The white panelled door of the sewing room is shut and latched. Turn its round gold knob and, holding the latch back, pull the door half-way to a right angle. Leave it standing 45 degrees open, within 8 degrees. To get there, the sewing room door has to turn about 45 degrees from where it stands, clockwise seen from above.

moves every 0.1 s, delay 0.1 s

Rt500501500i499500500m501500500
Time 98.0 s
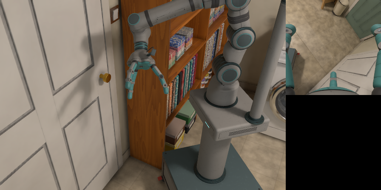C538 R496688498499562422400499501185t500394679i591553679m409553679e595604545

R499501503501502500500t500512500i490494500m510494500
R498502507502506501500
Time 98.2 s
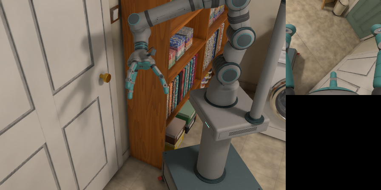C538 R496688498499563422400499501185t500395679i591552679m410552679e595604545

R497504511502510501500t500511499i491495499m509495499
R496507514503514501500t500507499i491495499m509495499
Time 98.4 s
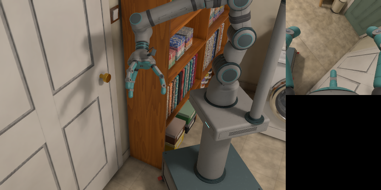C538 R495689500494564423400498507169t500406679i582547679m418547679e597604545

R495508517504516501500t500506500i490495500m509494500
R494508519504517502500t500505500i490494500m510494500
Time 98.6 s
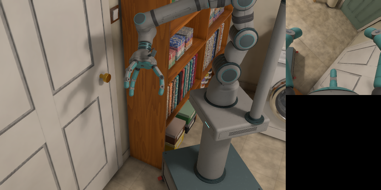C538 R494690503485565426402497518159t500410679i577544679m423544679e601604545

R494508520504518502500t500506500i489494500m511494500
R494509521504518502500t500507500i490494500m510494500
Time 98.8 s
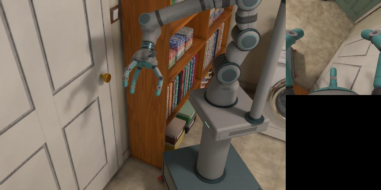C538 R492692508474567431405495531148t500413679i571541679m429541679e606604545

R493509521504518502500t500508500i490494500m510494500
R493510521503519502500t500508500i490494500m511494500
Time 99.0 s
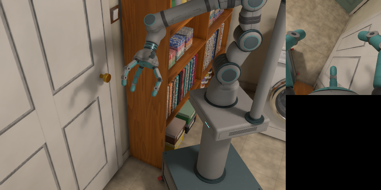C538 R490695513464569437410493544135t500418679i564537679m435537679e611605545

R493510522503519503500t500509500i490494500m511494500
R492511523502518503500t500509500i490494500m510494500
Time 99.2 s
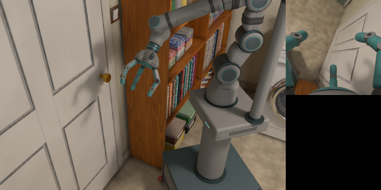C538 R489697518454569444418491556122t500423679i558534679m442534679e616605545

R492511523502518503500t500509500i496497500m504497500
R492511524502519503500t500509500i496497500m504498500
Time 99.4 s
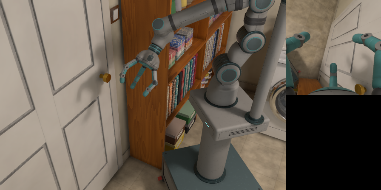C538 R486699524445568452427489567109t500429679i553531679m447530679e619606544

R492511524501519504500t500511500i498499500m502499500
R491512524501518504500t500502500i495497499m506497499
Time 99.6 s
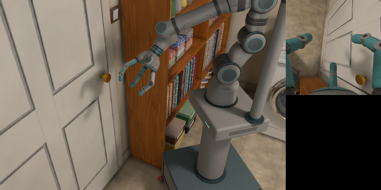C538 R484702529437567461437486577104t500434679i552530679m449529679e622607545

R491513525501518504500t500510499i484491497m516491497
R491514527500519505500t500504500i496498500m504498500
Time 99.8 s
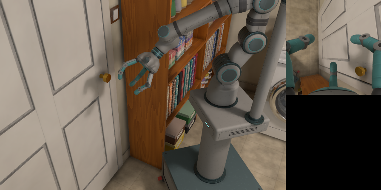C538 R482705535431566470449484584097t500438679i549528678m452528678e623607545

R490514528500519505500t500513498i490494498m509495498
R489514528500518505500t500500501i509505502m491505502
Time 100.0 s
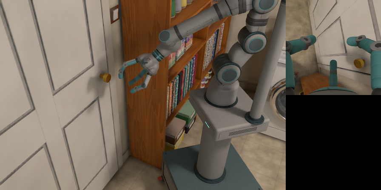C538 R480708542425563480462483591083t500443678i542524678m458524678e623607545

R488514528500518506500
R489515529500518506500t500495501
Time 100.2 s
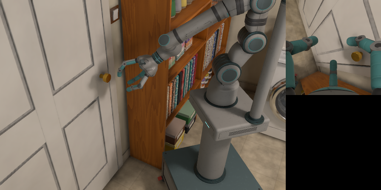C538 R477710548420560491476482595084t500446678i544525678m456525678e620607545

R489516530500518506500m496502500
R488516531500517507500
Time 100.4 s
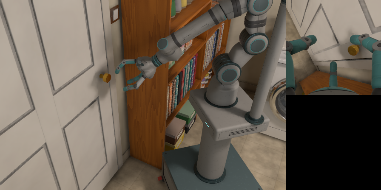C538 R475713555417556502490482598094t500443679i549528679m451528679e618609545

R488516531500517508500e480515501
R487516532501517509500e473512500
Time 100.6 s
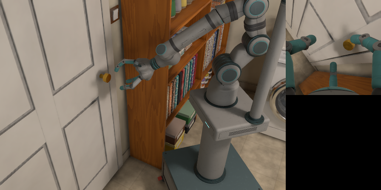C538 R472717563415552513504482598096t500442679i550529679m450529679e614613545

R487516530501515510500e470513500
R489515527501514510500e470514499
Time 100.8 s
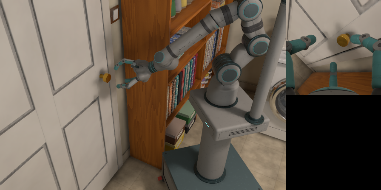C538 R470719569415547521514482597096t500442679i550529679m450529679e609616545

R491512522501511508500
R493510517501508506500
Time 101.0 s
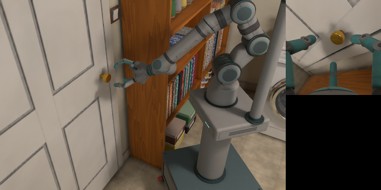C538 R467723577414540532528483595096t500442679i550529679m450529679e602619545

R495506511501505504500
hold
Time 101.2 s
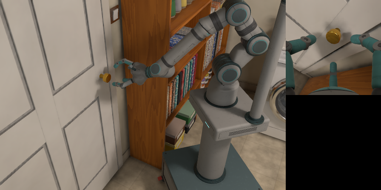C538 R466725580414536537533484593096t500442679i550529679m450529679e598621545

hold
R499501500t500501500i498499500m501500500
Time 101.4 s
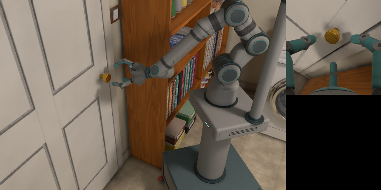C538 R465725581414535537534484593096t500442679i550529679m450529679e596621545

R491503502t500505500i495497500m504498500
R483504504
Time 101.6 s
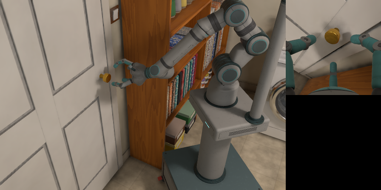C538 R465725581414535538534484593095t500443679i550528679m450529679e596621545

R478505505t500505500i495497500m504497500
R476505506t500505500i495497500m504497500
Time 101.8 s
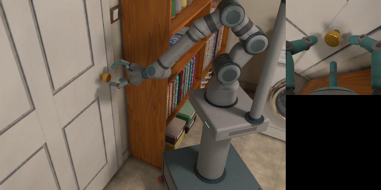C538 R461726582414535538534484593089t500446679i547527679m452527679e592622545

R478506507t500505500i495497500m504497500
R481506507t500505500i495497500m505498500
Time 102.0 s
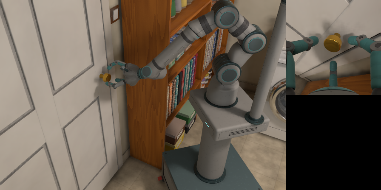C538 R455728584414535538534484593082t500449679i543525679m455526679e586624545

R486504505t500505500i495497500m505498500
R491503503t500505500i495497500m505498500
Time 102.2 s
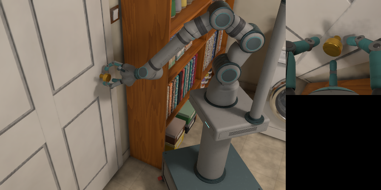C538 R451729585414535538534484593076t500452679i540523679m458524679e582625545

R495502502t500505500i495497500m504497500
R497501501t500505500i495497500m504497500
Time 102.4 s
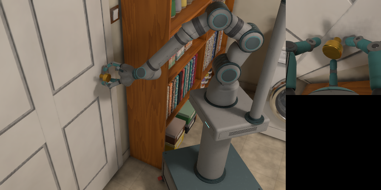C538 R449729586414535538534484593071t500455679i538522679m460523679e580626545

Rt500505500i495497500m504497500
Rt500505500i495497500m504498500
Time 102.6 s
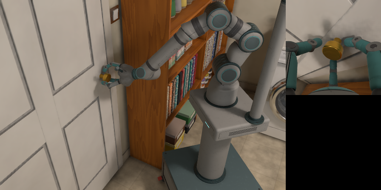C538 R448730586414535538534484593063t500459679i535520679m463521679e579626545

Rt500505500i495497500m504498500
Rt500505500i495497500m504498500
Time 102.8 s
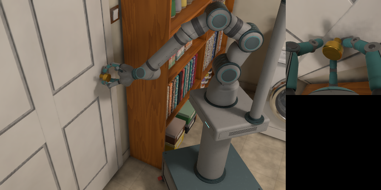C538 R448730586414535538534484593057t500462679i532518679m465520679e579626545

Rt500505500i495497500m504498500
Rt500505500i495497499m504498500
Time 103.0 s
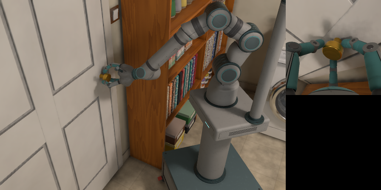C538 R449730586414535538534484593051t500465679i529516679m467519679e579626545

Rt500502500i494497499m504498500
Rt500499500i499500499m504498500
Rt500505498i494497497m505497498
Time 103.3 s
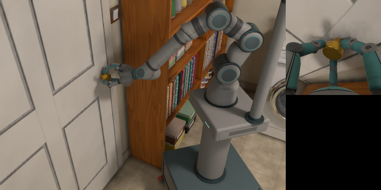C538 R448730586414535537534484593047t500467679i527515679m470518679e579626545

Rt500515494i483490491m516491492
Rt500524489i472484483m526485485
R500500500498500501500t500525488i470482481m529483483
R501500501493500504500
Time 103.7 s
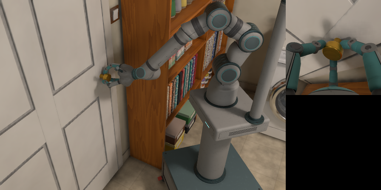C538 R448730586414535537534484593043t500469678i525514678m472517678e579626545

R501500501488500507500i471483482
R501500501485500509500m526483484
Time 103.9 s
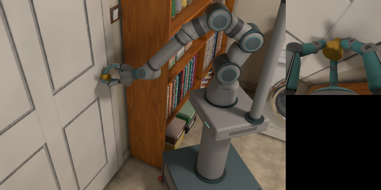C538 R448730586413535535534492594042t500469678i526514678m473517678e580627545

R501500501484501510500i470484482m526482484
R501500501484501510500
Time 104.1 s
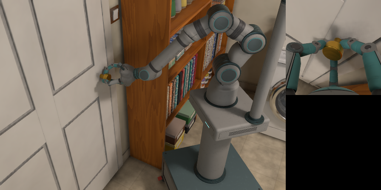C538 R449730586411533531534506594042t500469678i526513678m473517678e582629546

R501500501484500510500
R501500502484500511500
